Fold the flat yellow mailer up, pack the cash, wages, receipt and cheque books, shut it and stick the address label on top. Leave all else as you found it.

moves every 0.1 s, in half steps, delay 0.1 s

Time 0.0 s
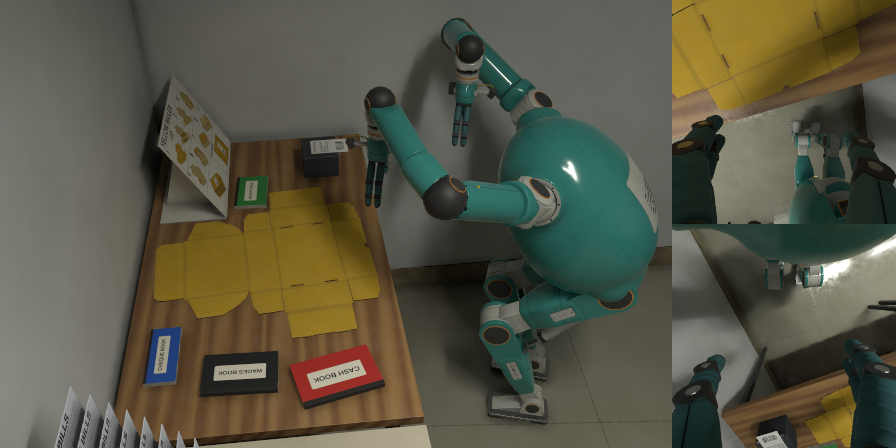C539 R579754679500600500475501403126t500425646i512574647m488574647e582716750 L517756615500600500525500597126t500575645i512426647m488426647e550722552

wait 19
R500496500 L500496500
R500490500e491502495 L500488500e494502501
R503480500e485498493 L502478501e489500501
R501470498e488488493 L500470500e490490503
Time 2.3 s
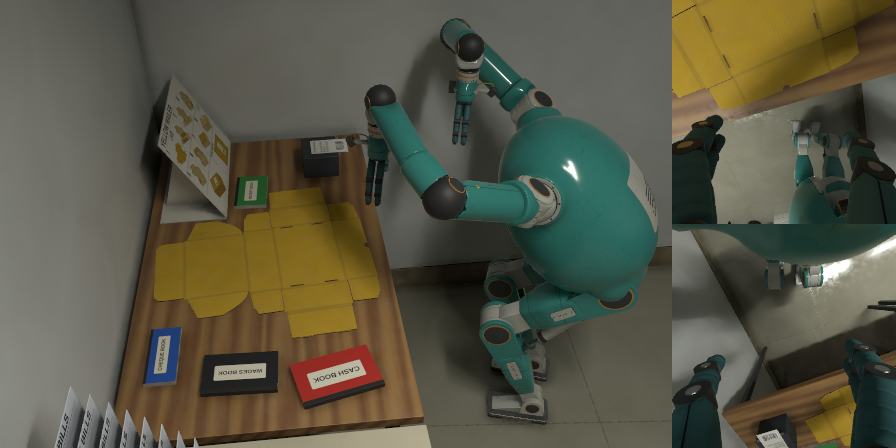C539 R579751679500600501475501403126t500425646i512574647m488574647e580716750 L517754615500600500525499597126t500575645i512426647m488426647e548722552

R500460500e492478494 L500462500e493480502
R500454500e495472494 L502454501e494474505
R500446500e496466492 L500444500500500503500e495470506
R500448500502500501500e499464492 L500448500e496468505
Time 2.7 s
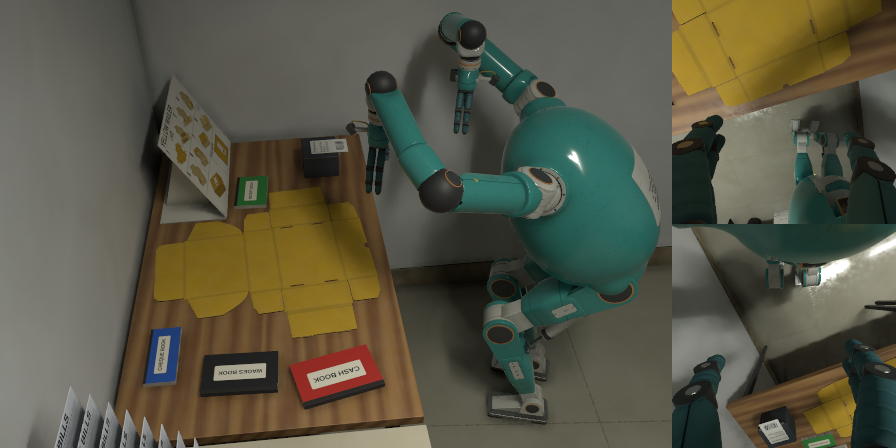C539 R579743679500600500475501403126t500425646i512574647m488574647e579712749 L518745615500600500525500597126t500575645i512426647m488426647e547718553

R500452500e502464494 L501452498500500500500e498466506
R500460500e502468497 L500458500e499468504
R500464500e501470498 L500462500e499468504
R500460500499500502500e504466498 L500460500e500466503
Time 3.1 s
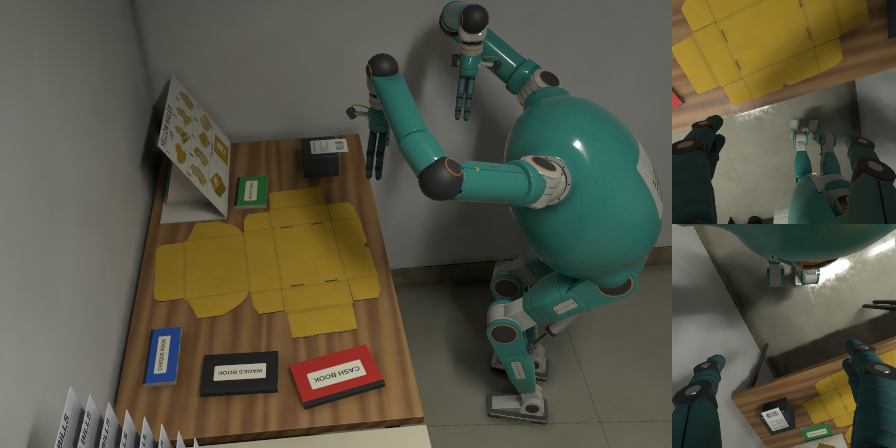C539 R579733679500600501475501403126t500425646i512574647m488574647e579704747 L518735614500600501525500597126t500575645i512426647m488426647e547711555

R501458498e506464499 L500460500e500464503
R503456500e505462496 L502456501e502462504
R500458500e505462496 L502456501e503462502
R500458500e507460498 L500456500e503462502
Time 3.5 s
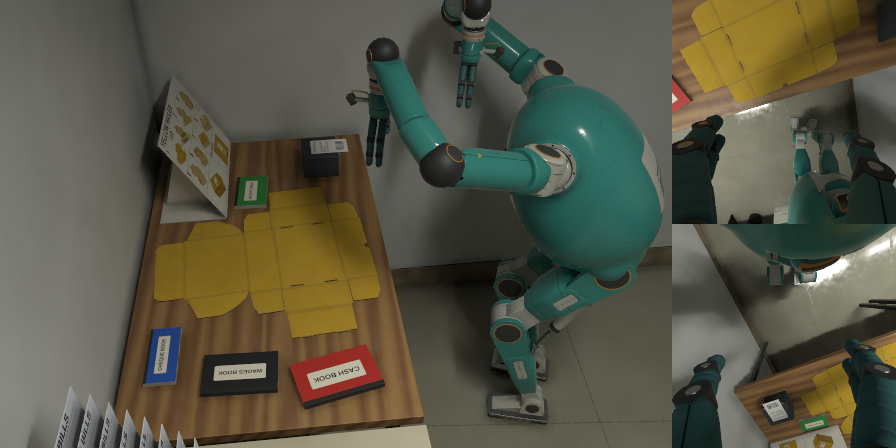C539 R580722679499600501475500403126t500425646i512574647m488574647e580694747 L518724614500600501525500597126t500575645i512426647m488426647e547701556

R501456498e510456497 L500454500500500503500e506458502
R503458500502500501500e511458499 L501458498e507458500
R502458501e511460499 L503458500e509458502
R500460500e513462500 L502460501e508460503
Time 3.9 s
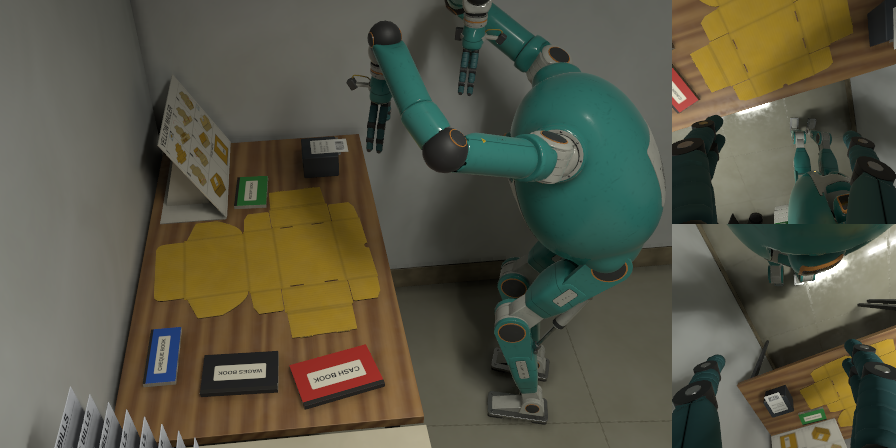C539 R580713679498600501475501403126t500425646i512574647m488574647e583685746 L518714614498600501525500597126t500575645i512426647m488426647e549692556

R500462500e513464500 L500462500e508462503
R501462498e516462499 L500460500e510460503
R501466498e517464501 L500464500e512460501
R500464500e518464499 L502462501e513458503
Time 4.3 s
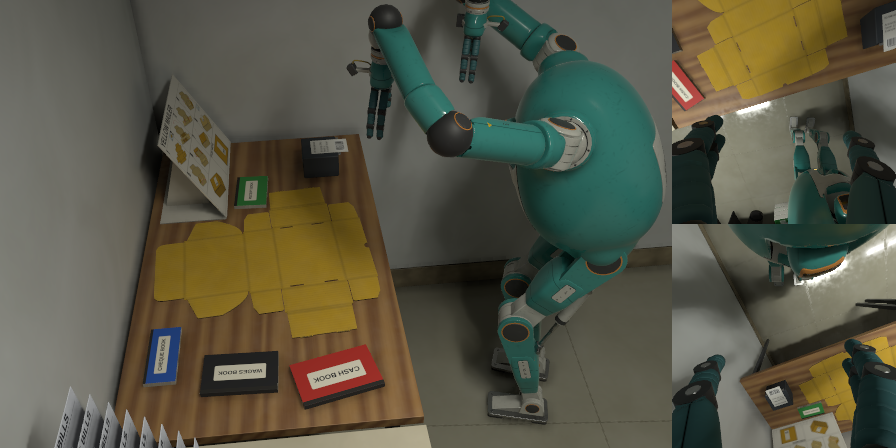C539 R580705679499600501475501403126t500425646i512574647m488574647e586677746 L518706614499600501525500597126t500575645i512426647m488426647e551683557

R500460500e521462499 L500460500e516460505
R500470500e521470499 L500472500e514468505
R499472502e524474498 L497474500e517468508
R497476500e531474499 L496478502500500500500e523466510
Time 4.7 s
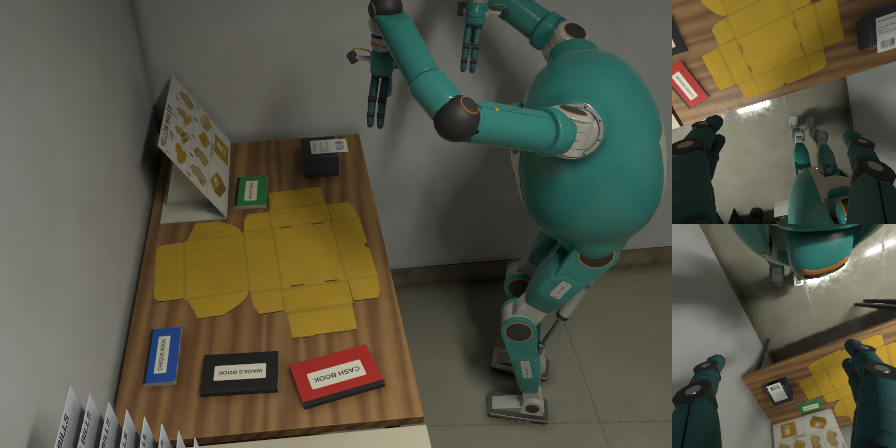C539 R580698679499600501475501403126t500425646i512574647m488574647e589671745 L518699614499600501525500597126t500575645i512426647m488426647e553677558

R494488501498500499500e524486498 L496492502500500497500e517480511
R493500502498500496500e506504499 L494506501e503498510
R493506502e493512500 L494512501500500497500
hold
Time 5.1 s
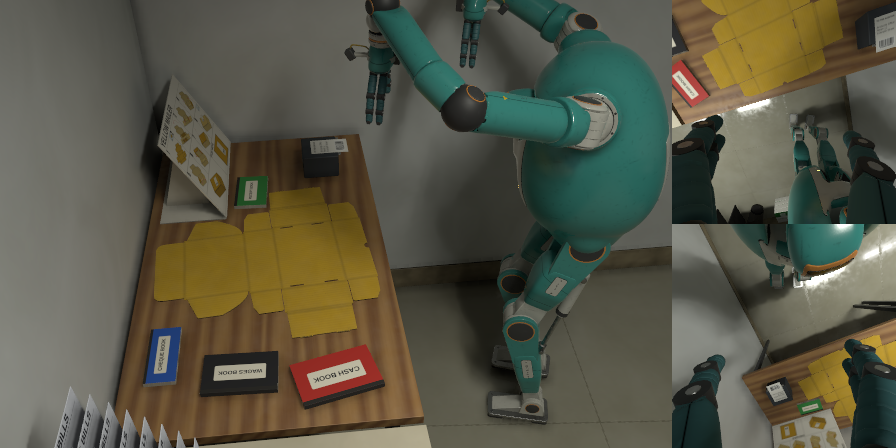C539 R579697679501600500475501403126t500425646i512574647m488574647e593669745 L517700615501600500525500597126t500575645i512426647m488426647e556674560

hold
L506492499
hold
B504502505
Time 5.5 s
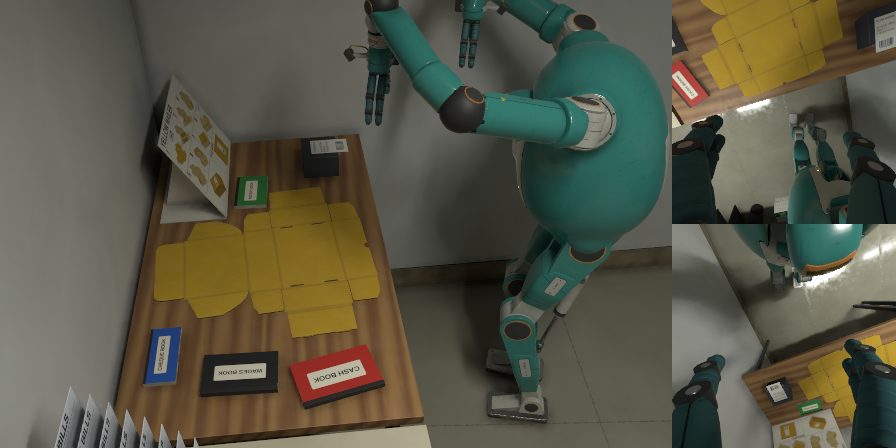C539 R579696679500600500475501403126t500425646i512574647m488574647e593669745 L518699615500600501525499597126t500575645i512426647m488426647e556673560

B514506516
B526511529
B538516542
B547520553
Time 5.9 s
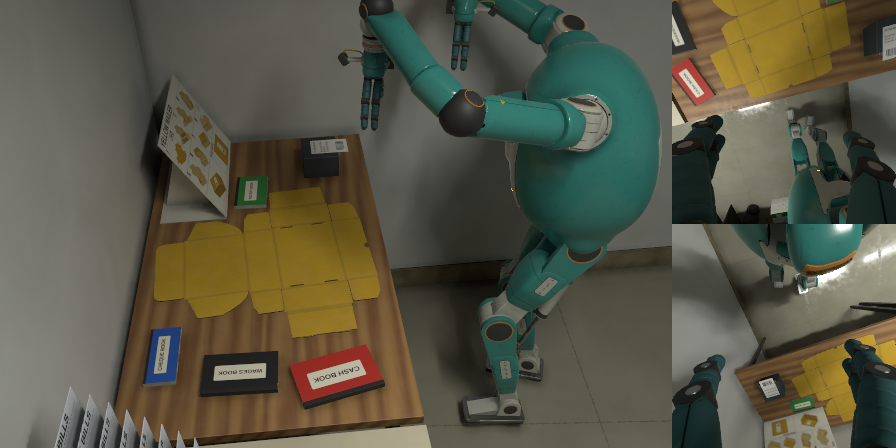C539 R566696672500600500483500401126t500425646i512574647m488574647e574669739 L510698603500600500517500599126t500575645i512426647m488426647e552673551

B553523560
B556525564
B556525564
B553524561
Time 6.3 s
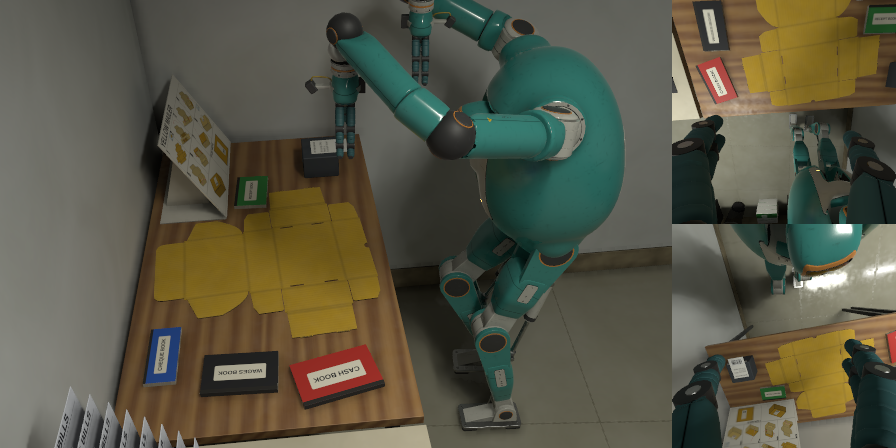C539 R536696651500600501502501400126t500425646i512574647m488574647e533669718 L494699572500600501498499600126t500575645i512426647m488426647e546673530

B548521555
B540517545
B530513534
B517508520
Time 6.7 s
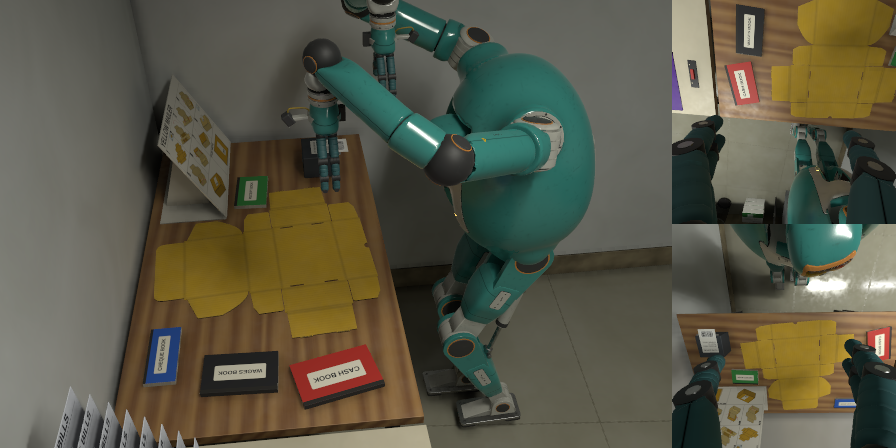C539 R518696632501600501515501401126t500425646i512574647m488574647e509669701 L487699549500600501485499599126t500575645i512426647m488426647e544673516

hold
hold
hold
hold
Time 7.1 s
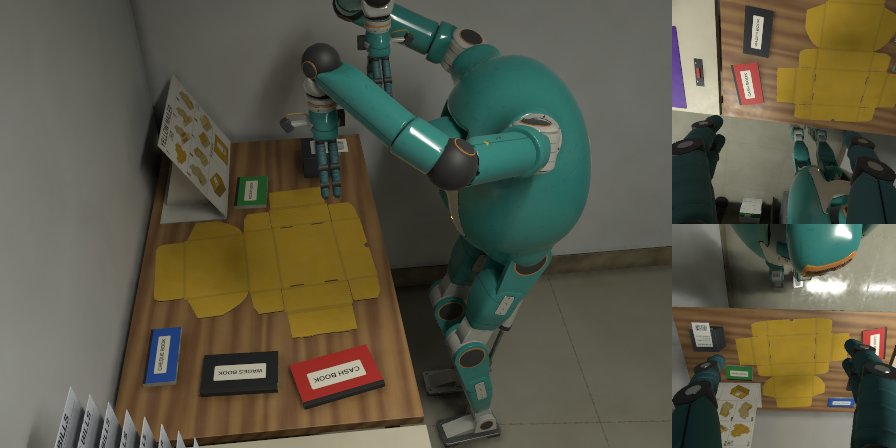C539 R517696630500600501517501401126t500425646i512574647m488574647e502669695 L487698546500600501483499599126t500575645i512426647m488426647e544673511

hold
hold
hold
hold
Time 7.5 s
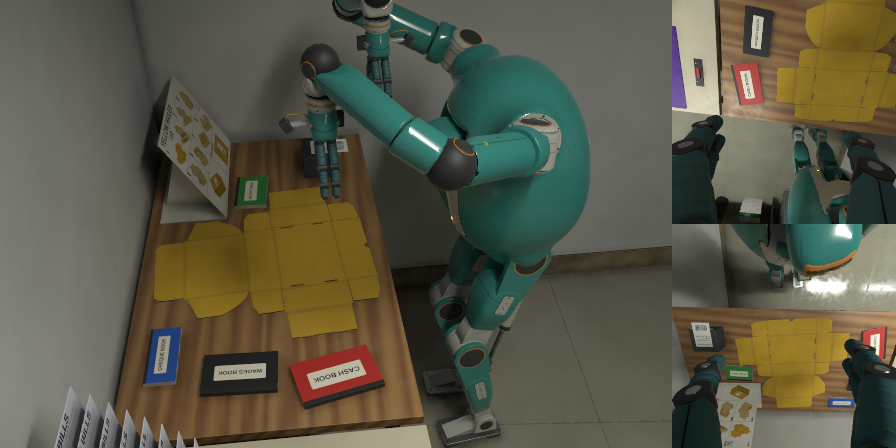C539 R516696629500600501517501401126t500425646i512574647m488574647e502669695 L487699545500600501483499599126t500575645i512426647m488426647e544673512

hold
hold
R487512500499500502500t500506500i500494500m500494500e503498512 L491510531516504502500t500494500i500506500m500506500e500498500
R473524502498500503500t500512500i500488500m500488500e508494526 L483518565533508503500t500488500i500512500m500512500e503496500
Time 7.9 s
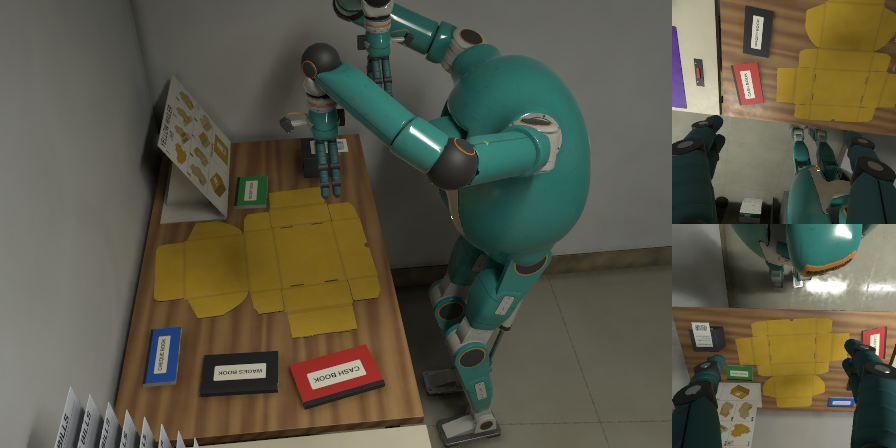C539 R515697629500600500517500401126t500426646i512572647m488572647e502669696 L486699548500600505484495599126t500574646i512427647m488427647e544673512

R452542506495500506500t500511500i500489500m500489500e513492543 L480518585542510504500t500488500i500512500m500512500e497504500
R435560508493498510500t500509499i500490499m500490499e512498550 L478512594549508505500t500490500i500511500m500511500e490520500
R420572509491498511500t500507500i500489500m500489500e505520546 L479506603556506503500t500493500i500511500m500511500
R413578509490498510500t500506500i500489500m500489500e495544539 L478494607562502502500t500495500i500511500m500511500
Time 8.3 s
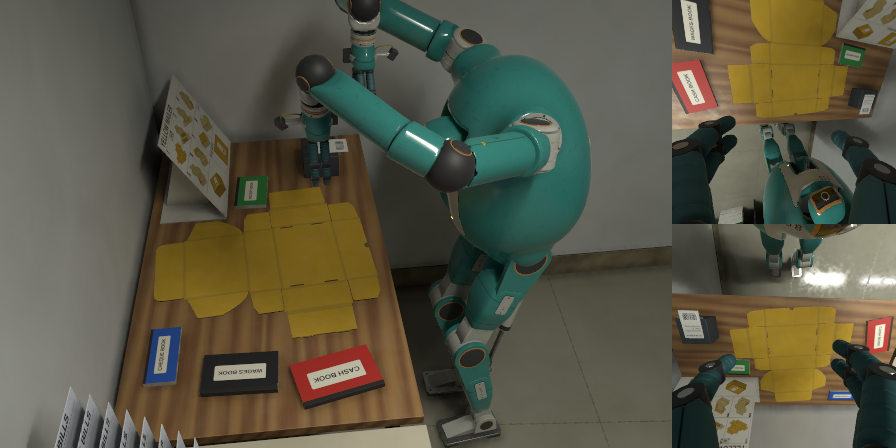C539 R502709631494600496518497402101t500440646i512557647m488557647e504670705 L481702569498592539491461592100t500560646i512443647m488443647e542677512

R411580510490498510500t500506500i500488500m500488500e492554534 L477480609567498501500t500495500i500511500m500511500
R411582510491498511500t500507500i500489498m500489498e491556531 L475470605570494498500t500494500i500511498m500511498
R411580510490500513500t500507499i500489493m500489493e492560527 L470454595574488496500t500492499i500511493m500511493
R411580510490500513500t500508500i500488488m500488488e493564525 L462442582575480494500t500492499i500512488m500512488
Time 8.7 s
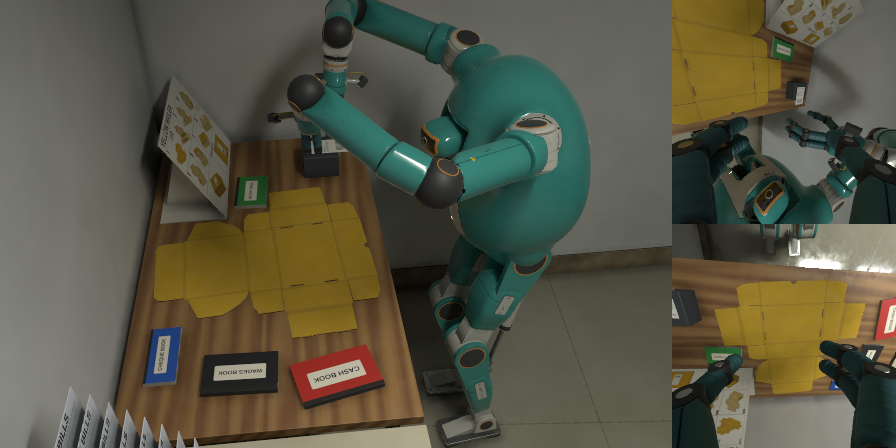C539 R483727633487599489520492402078t500448646i512543645m488543645e502682712 L475695592495562578487422561079t500553646i512457645m488457645e538688513

R411580510490498513500t500508498i500489486m500489486 L453436565575474487500t500491498i500511486m500511486
R410582509490498513500t500509494i500496493m500496493 L441432548576470483500t500491495i500504493m500504493
R411580507490500513500t500509491i500498495m500498495 L427434522574464479500t500491492i500503495m500503495
R413580509490500513500t500510488i500499498m500499498 L417444499574458473500t500490489
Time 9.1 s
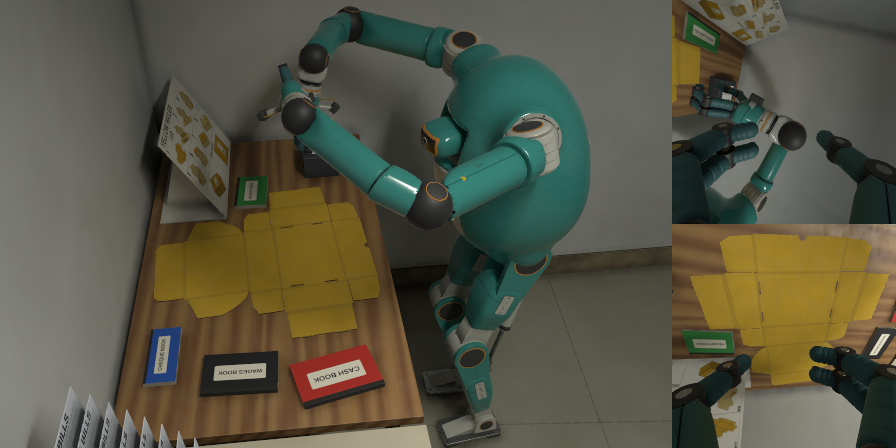C539 R463745635479596482522487403057t500459640i512533633m488533633e501695715 L462680603479514597469405507057t500541641i512467633m488467633e535700514

R413580509490498513500t500505494 L405464475571452466500t500496493
R411580510490498513500t500503495 L397484456566450460500t500497495
R410582509490500513500t500502497 L393512438561448453500t500498496
R410582509489500511500t500502500i500499500m500499500e498548483 L393542426556446447500t500497499i500501499m500501499
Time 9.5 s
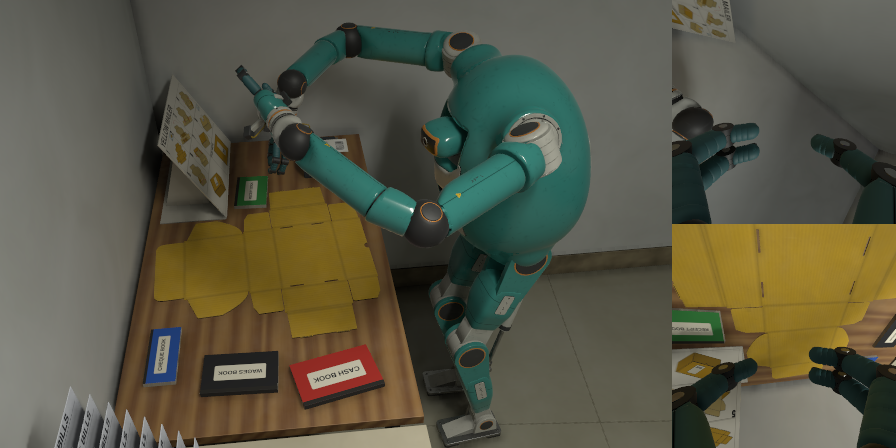C539 R446760637472593476524483404050t500465633i512532631m488532631e501703715 L443675596449483584454422457050t500535633i512468631m488468631e535709515

R411582507489498511500t500504501i500496498m500496498e495548476 L401578419549446442500t500495501i500504499m500504499
R414580507490498513500t500501499i500501500m500501500 L415604417543446437500t500499499i500499500m500499500
R427584507493500510500t500500497i500501500m500501500 L434636419537450432500t500500497
R438576505493500510500 L453654421532452429500
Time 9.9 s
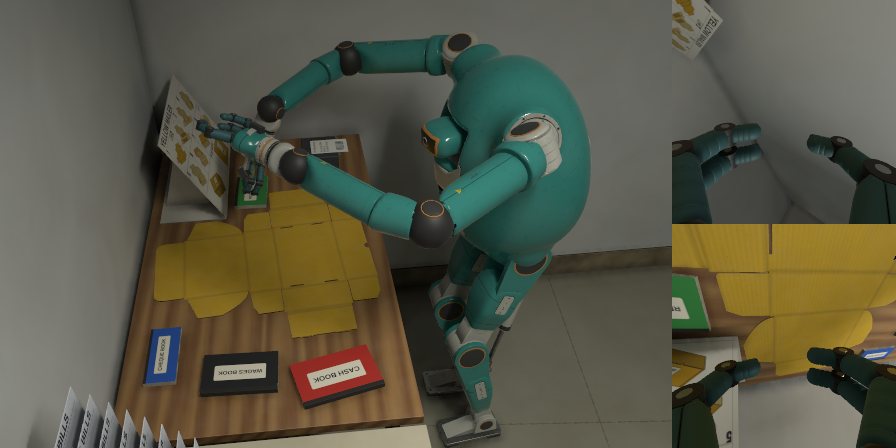C539 R426780639465589469527478406047t500467631i512531630m488531630e500717708 L421698576412493547456472415046t500532631i512469630m488469630e537704512

R463576502 L478672430526456427500t500501499i500499500m500499500
R483574499498502503500 L499666442519462429500
R494544498 L507604465510478455500
R500514497 L504534488
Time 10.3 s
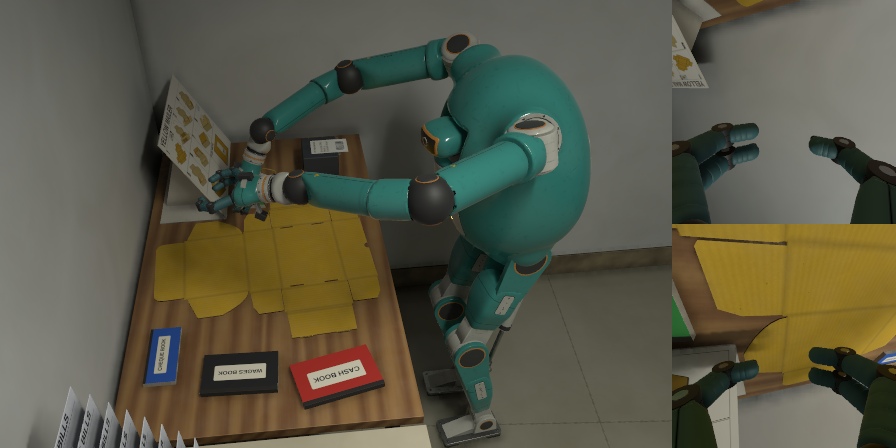C539 R420794640463587467528477407048t500467630i512532630m488532630e500726702 L419729563407528525474502403048t500533630i512468631m488468631e535693514

hold
L500500503
hold
hold
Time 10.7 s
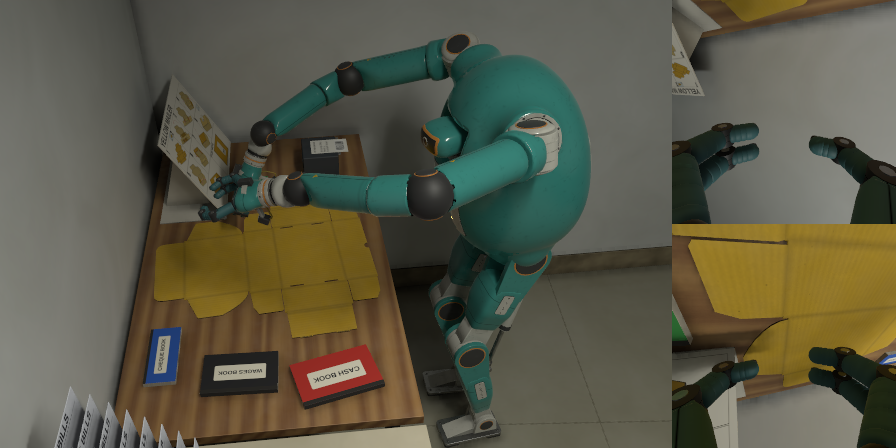C539 R420795640463587468527477407048t500467630i512532630m488532630e500726702 L419730563408530525475502403048t500533630i512468631m488468631e535692514

L499500502
L500500503
hold
hold
hold
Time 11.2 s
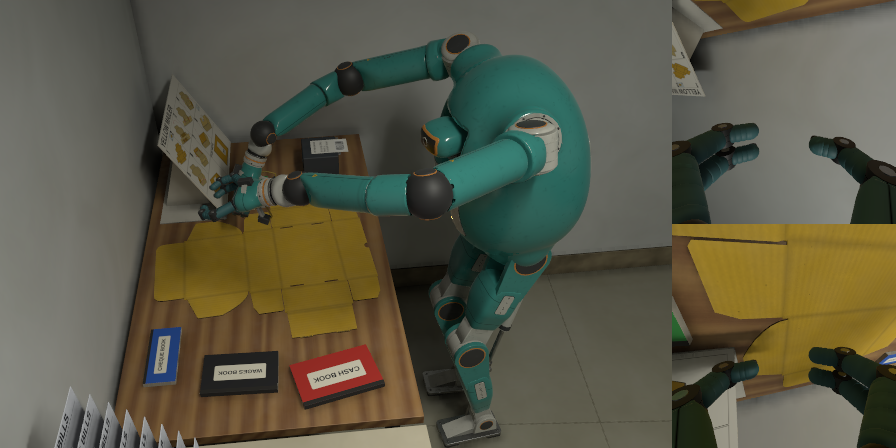C539 R420794639463587468527477407048t500467630i512532630m488532630e500726702 L419730564408530525475502403048t500533630i512468631m488468631e535692515

R499516502 L523572490507490468500
R500530503 L547640481512480439500
R502526501 L561644483512480436500
L563618490508486443500
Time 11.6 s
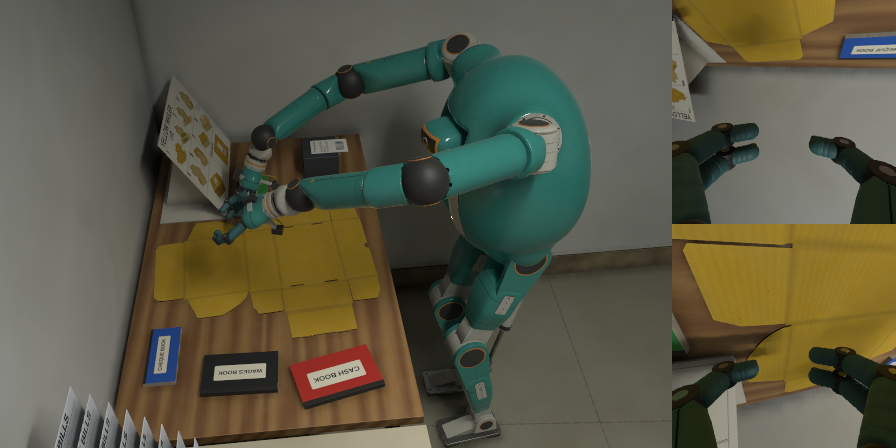C539 R421799640463587467527477407048t500467630i512532630m488532630e501728701 L425749561418553520486514402048t500533630i512468631m488468631e533687518

L558592494505490454500
L541558496503492470500
L528536499503496480500
L528530504501498483500
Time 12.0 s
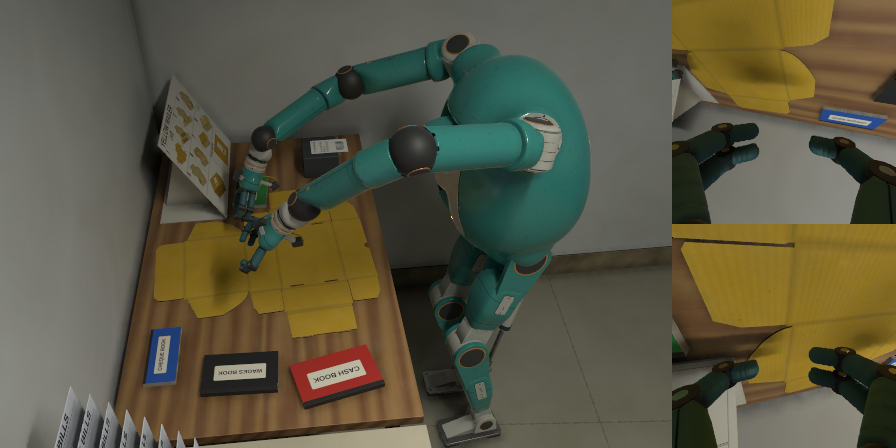C539 R420799640463587468527477407048t500467630i512532630m488532630e501728701 L437768561435574518497522402048t500533630i512468631m488468631e528675532

L524524501501496486500e484474553
L522524501501496486500e498506499
L523524503501498486500
L527528501502500484500
